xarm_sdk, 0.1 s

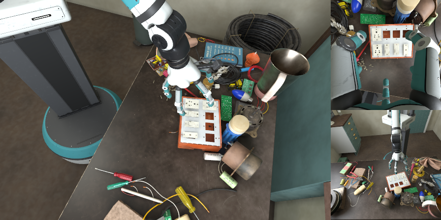R 538 486 195, 19 29 -94, 8 -96 -28, 141, tips 0 -79 147, 75 -24 147, 46 63 147, -46 63 147, -75 -24 147. Camera 821 240 723, -43 23 -87, 43 90 2
arm.set_servo_cartesian([537.6, 485.9, 194.9, -163.2, -11.8, 1.5])
arm.set_gripper_position(755)
arm.move_thumb(0.0, -78.7, 146.7)
arm.move_index(74.6, -24.5, 147.0)
arm.move_middle(45.9, 63.3, 147.0)
arm.move_ring(-45.7, 63.1, 147.3)
arm.move_little(-74.5, -24.1, 146.9)

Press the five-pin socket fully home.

arm.set_servo_cartesian([536.7, 483.8, 196.5, -163.5, -11.5, 1.6])
arm.set_gripper_position(850)
arm.move_thumb(0.0, -87.3, 147.2)
arm.move_index(84.7, -27.5, 146.5)
arm.move_middle(52.5, 71.9, 146.5)
arm.move_ring(-52.1, 72.0, 146.8)
arm.move_little(-84.6, -27.2, 146.5)
